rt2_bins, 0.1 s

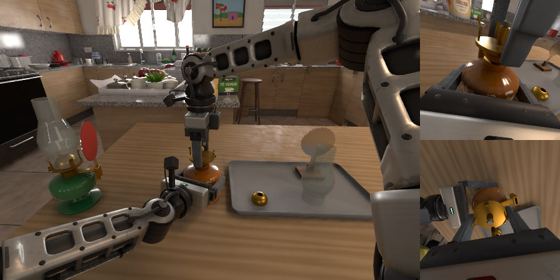R 476 -313 928, 1 0 -100, 66 -75 1, 68. L 479 -321 855, 47 -87 -17, -88 -47 -1, 99. Base. Head -38 25. Camera 112 -56 1176, 71 -56 -42, -62 -79 0

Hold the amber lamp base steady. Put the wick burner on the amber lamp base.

0 128 128 128 128 128 127 41 128 128 128 128 128 128 46 128 128 128 128 128
